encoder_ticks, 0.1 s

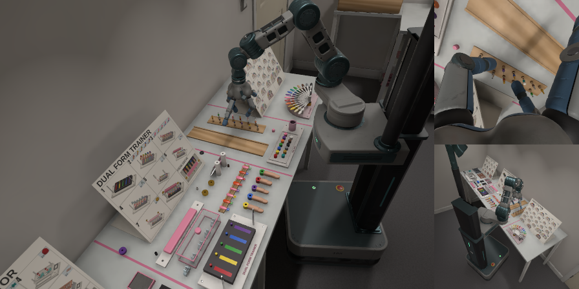R joints 73 -86 25 101 0 54 43, 493 -74 916, 0 0 -100, 86 -51 0, 44, tips 0 -37 157, 124 0 138, 0 26 157, -125 0 138. Torso joints 582. Base. Camera 405 1003 1721, 15 -72 -68, -99 -11 -10
2880,1074,2329,3201,2051,2665,2538,44,0,-37,157,124,0,138,0,26,157,-125,0,138,582,0,0,2048

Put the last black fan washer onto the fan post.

2794,1130,2392,3110,2047,2687,2469,33,0,-25,157,124,0,137,0,26,157,-124,0,137,582,0,0,2048
